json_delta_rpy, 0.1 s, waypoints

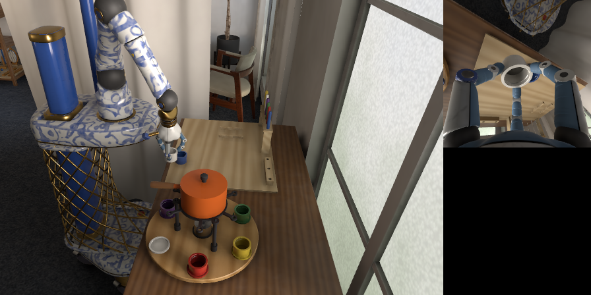R 319 -149 118, -3 21 -98, -3 98 21, 50, tips 0 -33 146, 29 17 146, -29 16 146. Base. Camera 556 -1214 840, -3 84 -54, 100 7 5

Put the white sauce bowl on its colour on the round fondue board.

{"arm": {"position": {"x": -16.3, "y": -78.2, "z": -5.6}, "rotation": {"roll": -1.4, "pitch": -0.4, "yaw": -13.4}, "grip": 0.25, "thumb": {"thumb_x": 0.0, "thumb_y": 12.6, "thumb_z": -4.1}, "index": {"index_x": -16.1, "index_y": -9.0, "index_z": -6.0}, "middle": {"middle_x": 16.3, "middle_y": -7.9, "middle_z": -6.1}}, "base": {"forward": 0.0, "left": 0.5, "turn_left": 0.0}}
